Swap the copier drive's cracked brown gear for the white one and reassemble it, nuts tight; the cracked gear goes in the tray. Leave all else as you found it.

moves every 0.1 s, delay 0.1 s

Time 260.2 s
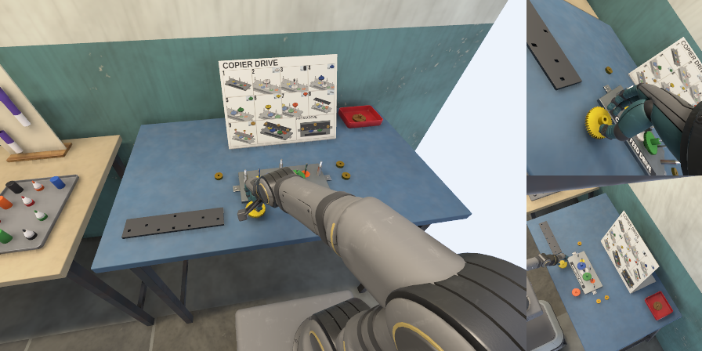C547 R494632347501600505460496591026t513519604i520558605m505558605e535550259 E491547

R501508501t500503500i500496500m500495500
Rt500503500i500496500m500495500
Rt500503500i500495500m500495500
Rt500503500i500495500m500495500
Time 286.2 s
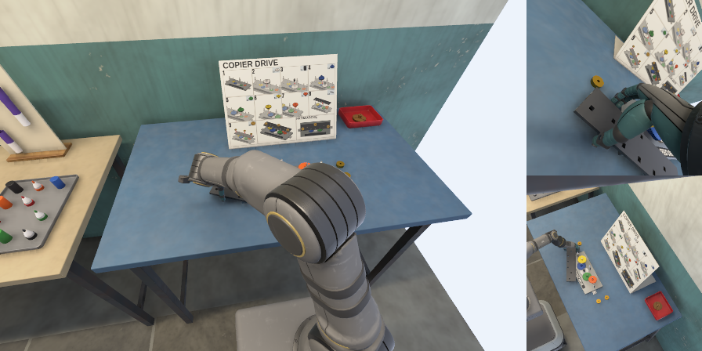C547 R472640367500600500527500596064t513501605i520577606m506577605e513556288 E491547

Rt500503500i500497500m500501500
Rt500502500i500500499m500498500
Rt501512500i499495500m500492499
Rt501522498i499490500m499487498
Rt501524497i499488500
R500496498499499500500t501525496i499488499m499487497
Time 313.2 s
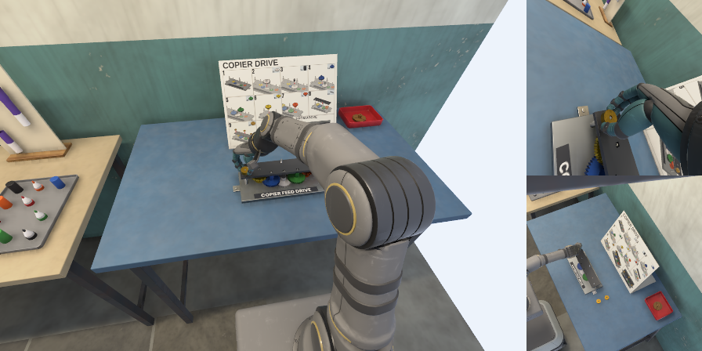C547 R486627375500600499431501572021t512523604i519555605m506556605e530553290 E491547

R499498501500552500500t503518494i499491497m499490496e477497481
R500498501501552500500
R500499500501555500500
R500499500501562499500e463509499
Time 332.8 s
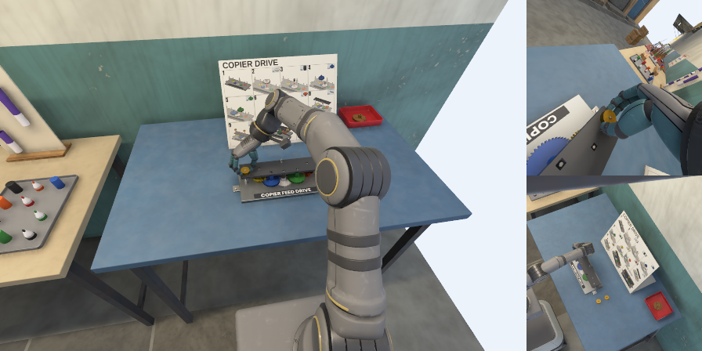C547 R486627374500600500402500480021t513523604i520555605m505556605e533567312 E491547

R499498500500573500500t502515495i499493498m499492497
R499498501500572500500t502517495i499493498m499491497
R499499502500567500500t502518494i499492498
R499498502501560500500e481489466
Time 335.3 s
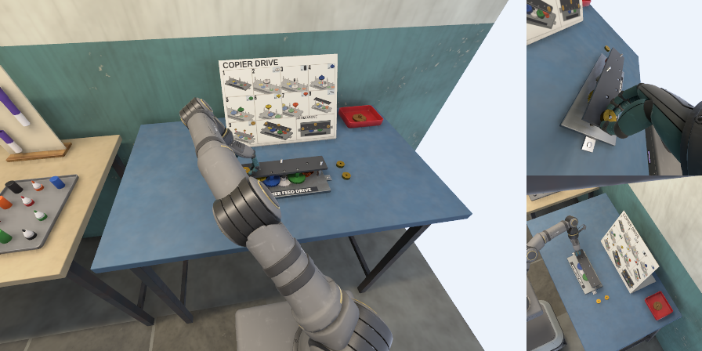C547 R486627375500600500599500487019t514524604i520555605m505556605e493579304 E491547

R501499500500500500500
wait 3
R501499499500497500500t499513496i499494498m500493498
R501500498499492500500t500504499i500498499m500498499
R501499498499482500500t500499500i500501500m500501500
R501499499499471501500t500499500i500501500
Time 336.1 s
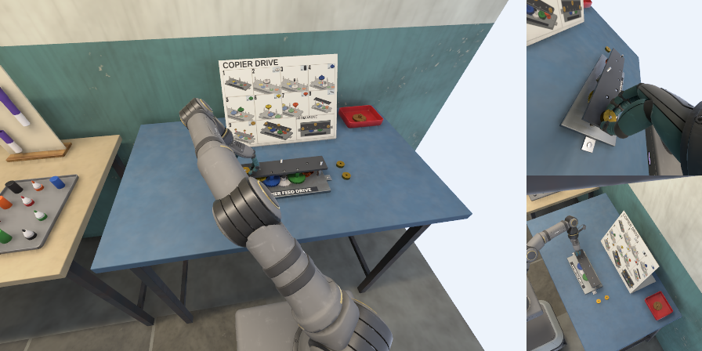C547 R486627375500600500599500489020t513523604i520555605m505556605e493579304 E491547

R500499499500455501500t499499500i500502500m500502500
R500499499500441501500t499498500i500502500m500503500
R501498499501431500500t499497500i500504500m500504500
R501498499501428500500t499497500i500504500
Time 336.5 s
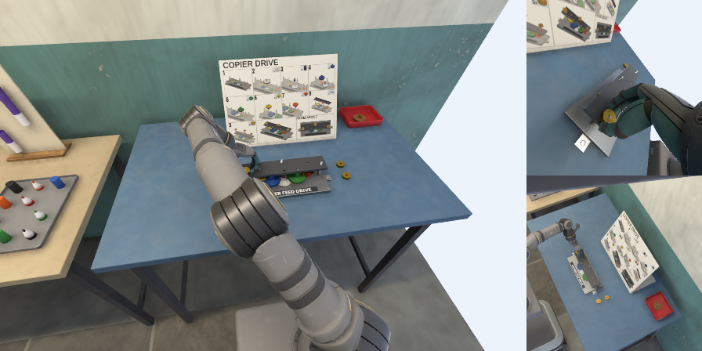C547 R486627375500600499595501532025t514521605i520558605m505558605e496568294 E491547

R501499500501427500500
R501499500500428501500t499498500i500501500
R501499501500432501500
R501498502500437501500
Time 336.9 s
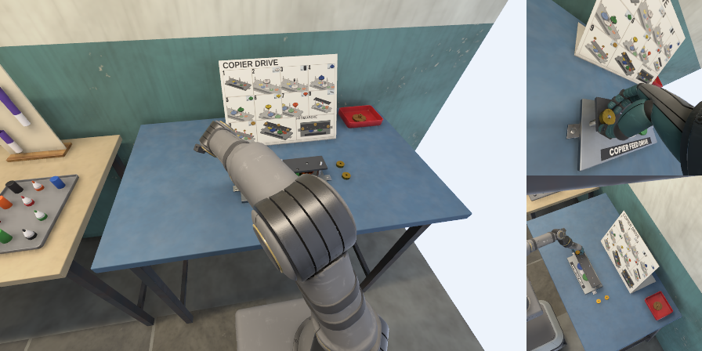C547 R486627375500600499540501591031t513518605i520562605m505561605e512555283 E491547

R501498503501442500500e532494503
R501498504501446500500
R501498503501447501500e524501516
R500499502500445501500
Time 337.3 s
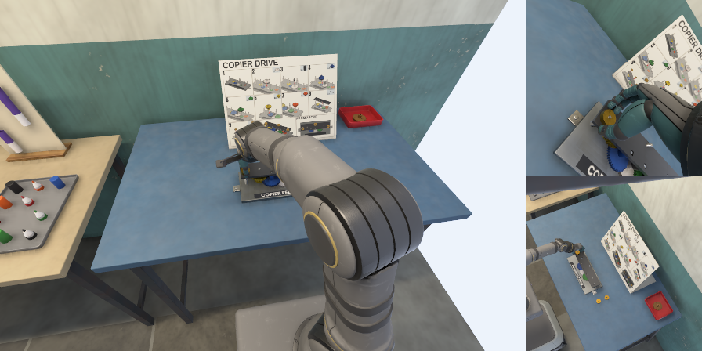C547 R486626375501600499472501596032t513517605i520561605m505561605e523552283 E491547

R500499501500439502500e521508532
R500499501500433502500
R501499501499429503500
R501499501499427503500
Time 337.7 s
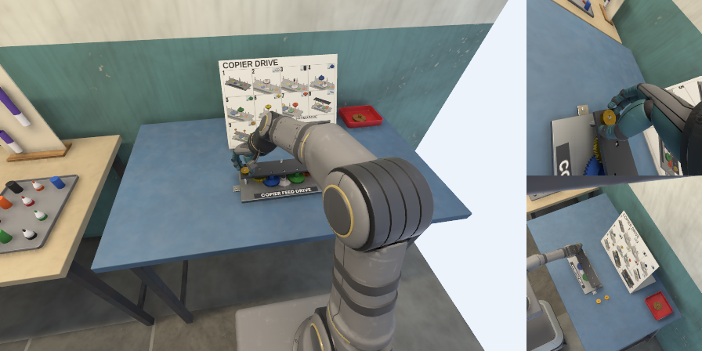C547 R486627375502600500419502559032t513517605i520561605m505561605e530554291 E491547

R501500501499426502500
R501501500499426502500
R501501500499427501500
R501501500499440500500
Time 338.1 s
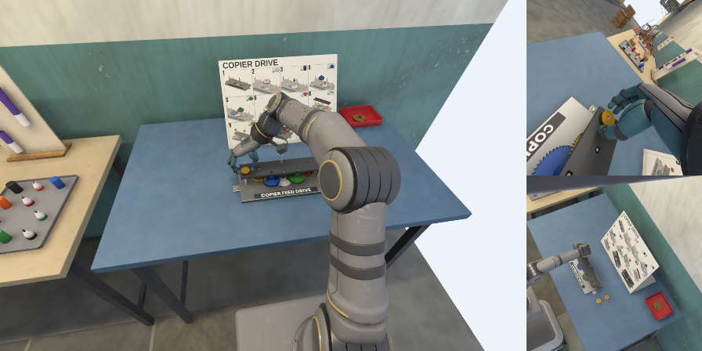C547 R486626375500600501402501479032t513517605i520561605m505561605e532565309 E491547

R501501500499462500500
hold
hold
hold
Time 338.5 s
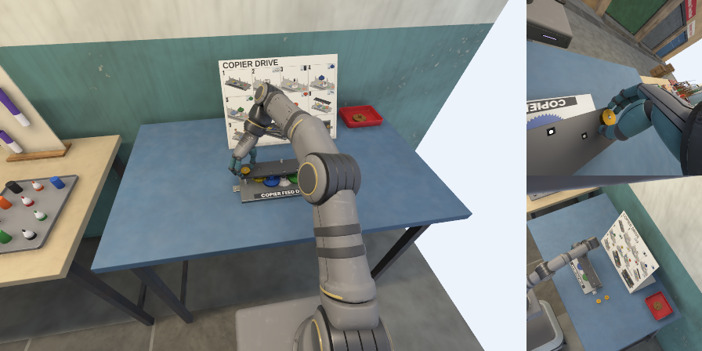C547 R486627375500600500427500432032t513517605i520561605m505561605e528578321 E491547

hold
R500500500500501500500t500504500i500498500m501498500
R500500500501503500500t500506500i500496500m501496500
R500500500501506500500t500506500i500496500m500496500
R501499500500510500500t500503500i500496500m500495500
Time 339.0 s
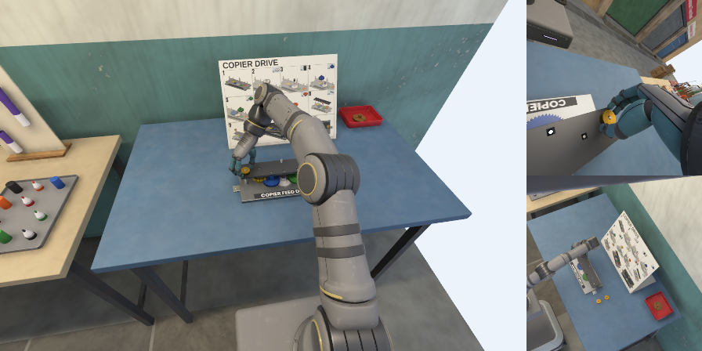C547 R486627375500600500426500433026t513520605i520559605m506559605e528578321 E491547

R501499500500517500500t500500499i500496500m500495500
R501499500500525500500t500501499i500498500m500498500
R501499500500541500500t501509498i499498500m500498499
R502499500500557500500t501517496i499496499m499495498
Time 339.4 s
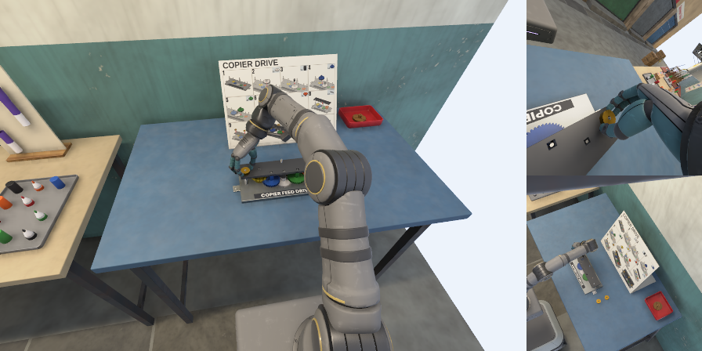C547 R486627374500600500416500445023t513520604i520556605m506556606e530574317 E491547

R501499500500568500500t502521494i498493498m499492496
R500498499500572500500t503519494i499492497
R499498499500573500500i499490497m500491497
R498498500500572500500m500492497
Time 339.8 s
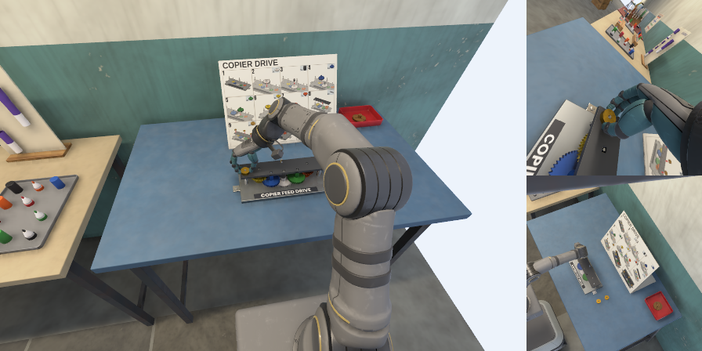C547 R486627375501600500402501521019t511524604i520556605m505555604e533560302 E491547

R498498500501567500500t505518494
R498498501501560500500e482489465
R498498501501555501500
R498498501501552501500e477498480
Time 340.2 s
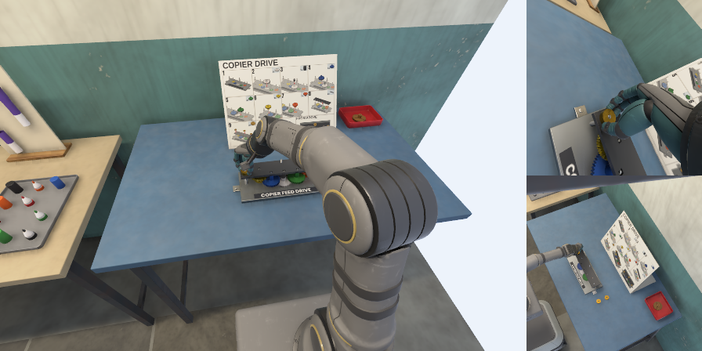C547 R486627375501600499443502582019t511524604i521556605m505555604e528553288 E491547

R498498500501552500500
R498498500501555500500
R499499500501562499500e463508499
R499499500501568499500
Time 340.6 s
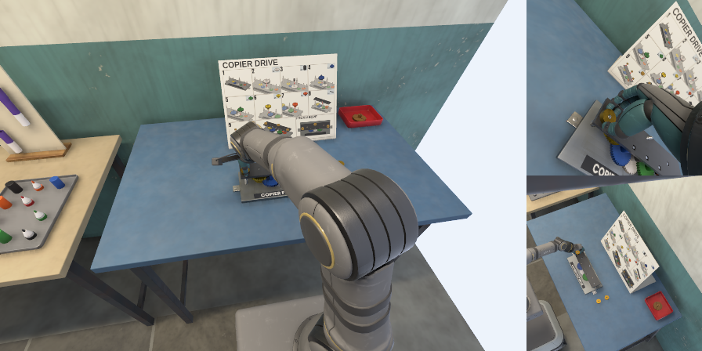C547 R486627375499600498500502600019t511524604i521556605m505555605e521552282 E491547

R499499500501572498500
R499499500501574498500t506518495
R499499501501574498500
R499499501500574499500
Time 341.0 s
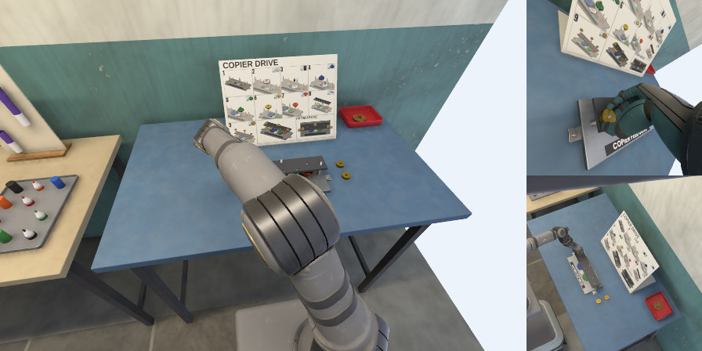C547 R486627375499600500572501569019t512524604i521556605m505554604e507558286 E491547

R500499501500573499500
R500500501499563499500
R500500500499541499500
hold
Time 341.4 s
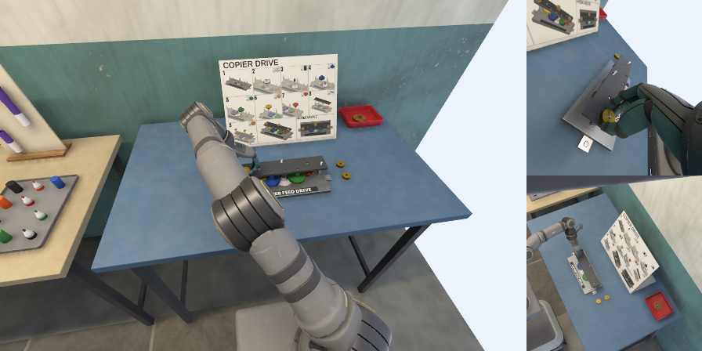C547 R486627375499600501600501498019t512523604i521556605m505554604e494574300 E491547

hold
hold
hold
R501499501500497499500t503511497i498494498m500496499
R501499501500492499500t500501500i500499500m500499500
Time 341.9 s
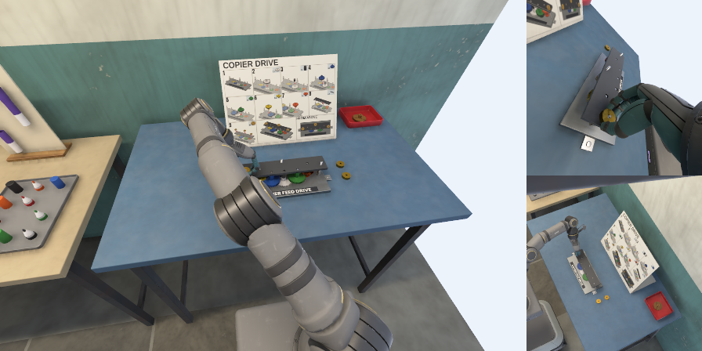C547 R486627375499600500599501488019t512523605i521556605m505554604e494579304 E491547

R500499501500483500500t500499500i500501500m500501500
R500499500500472500500t500499500i501502500m500502500
R500499500500455500500t500499500i500502500m500502500
R500499499500441499500t500498500i500503500m500502500
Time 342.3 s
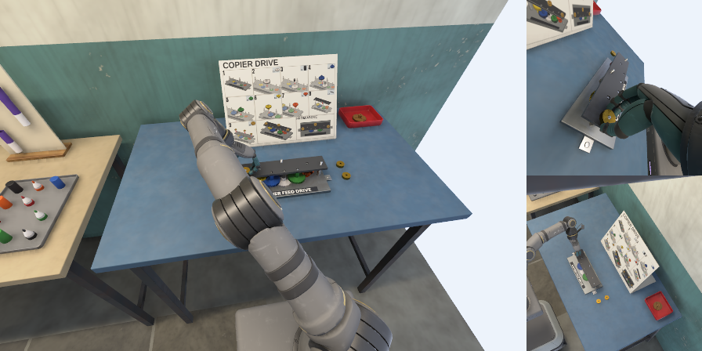C547 R486627375499600500600500503023t512521605i521557605m505556605e494575300 E491547

R500499499500431499500t500495500i500504500m500505500
R501499499500427500500t501495499i499503500
R501499500500427500500t501497499m501503500
R502499501500428500500t500499500
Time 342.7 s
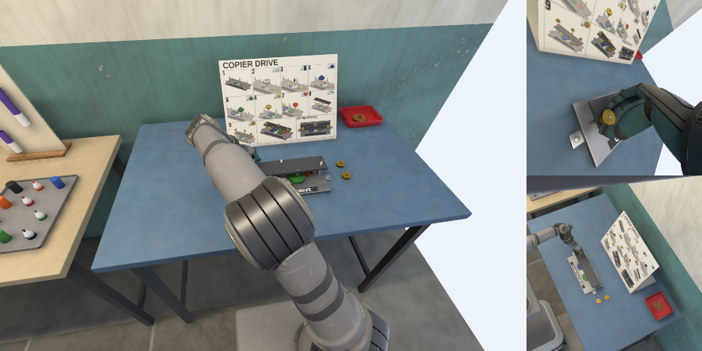C547 R486627375500600500574500567031t512517605i521561605m505561605e503560287 E491547

R501499501500432500500t500501500
R500499502500437501500
R500498503500442501500
R501498503501446501500e528498509
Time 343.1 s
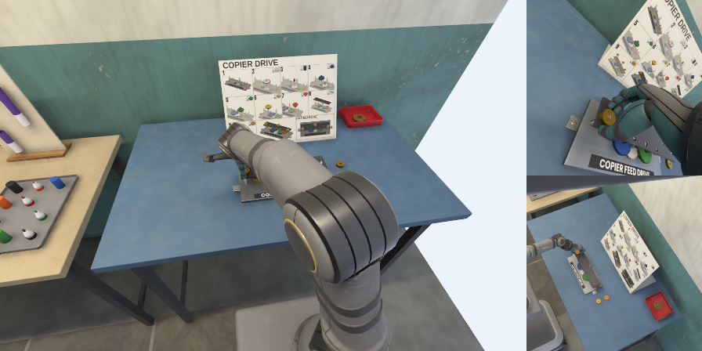C547 R486627374500600499504501600032t513517604i520561605m506561605e519553282 E491547

R501498503501447501500
R501499502501444501500e525504523
R500499501500438501500
R500499500500433502500
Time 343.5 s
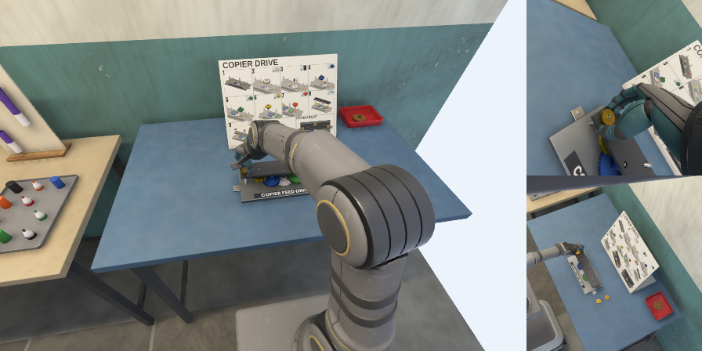C547 R486626375502600500445501584032t513517604i520561605m506561605e527552285 E491547

R500499500499429503500
R500500501499427503500
R500501501499426502500
R501501501499426501500
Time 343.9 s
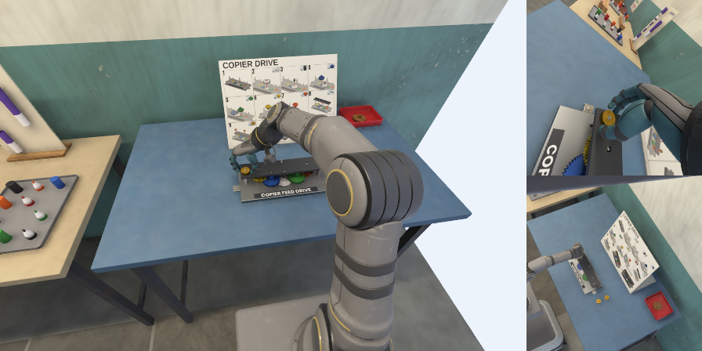C547 R486627375501600501402501521032t513517604i520561605m506561605e532558299 E491547

R501501500499427501500
R501501500499440500500
R501501499499462500500
hold
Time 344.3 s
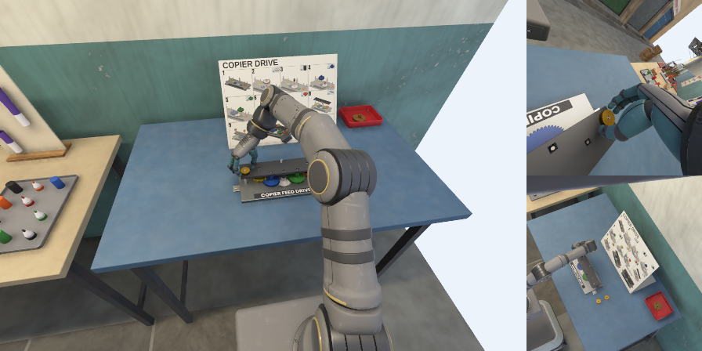C547 R486627375500600501418500443032t513517604i520561605m506561605e530574318 E491547

R501499499
hold
hold
R500500501500502500500t500502500i500497500m500498500
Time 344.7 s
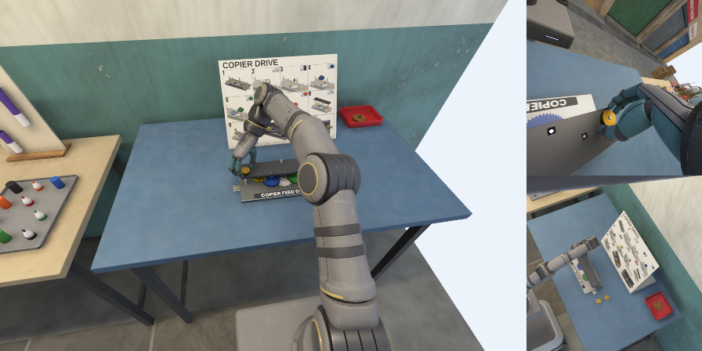C547 R486627374500600500427500431032t513517604i520561605m506561605e528578321 E491547

R500500501500503500500t500508500i500495500m500495500
R500500500500506500500t500504500
R500499500500510500500t500504500i500495500m500495500
R501499500500517500500t500499500i500495500m500495500
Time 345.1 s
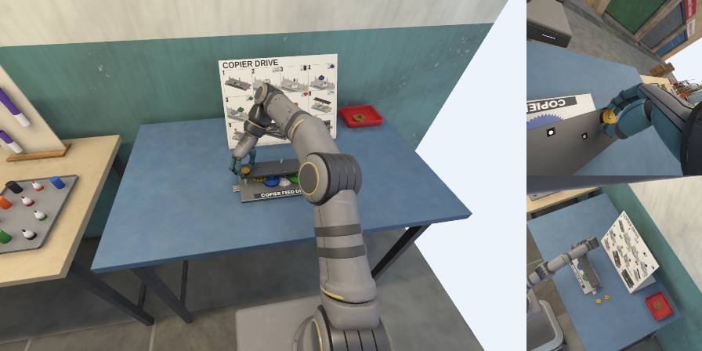C547 R486627375500600500425500434024t513521604i520557605m506557605e528578320 E491547

R501499500500525500500i500499500m500498500
R501499500500538500500t501510498i499497499m500498499
R502499500500549500500t502520494i499493497m499494497
R501499499500557501500t503526491i498489496m499491495
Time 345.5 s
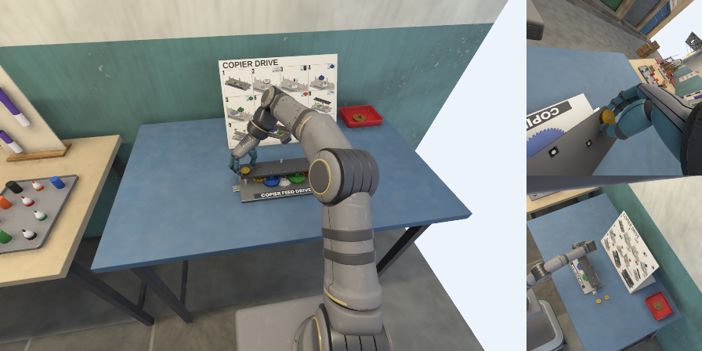C547 R486627375501600500408501461022t512521604i520555605m506555605e531571316 E491547

R500499499500560501500t504523492m499491496
R499498499500561500500t505523492i498488496m500490496
R499498499500561500500
R499498500500561500500
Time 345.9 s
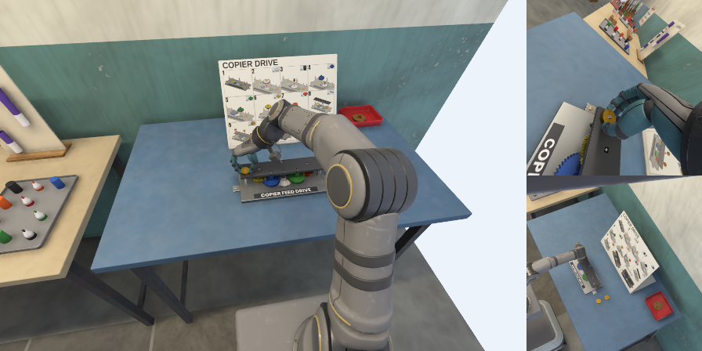C547 R486627375500600500404501527019t511523604i519555605m505554604e533559301 E491547

R499498500500561500500
R499498500500558500500
R498498500501554500500e481493475
R498498500501552500500
